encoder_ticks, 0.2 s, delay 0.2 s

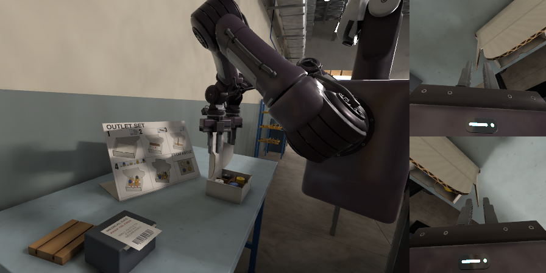R joints 129 17 -133 81 -71 43 -101, 554 -158 199, -5 -2 -100, 91 -41 -4, 20. L joints 133 12 -124 95 -63 42 -33, 481 41 199, -5 -2 -100, -38 -92 3, 20. Torso joints 739. Base. Camera -33 621 391, 69 -70 -18, -70 -71 8
3521,2243,537,2967,1242,2536,904,20,3558,2184,642,3125,1333,2528,1677,20,739,0,0,2048

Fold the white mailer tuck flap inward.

3572,2245,520,2982,1259,2565,757,20,3582,2285,730,3181,1322,2503,1834,26,739,0,0,2048
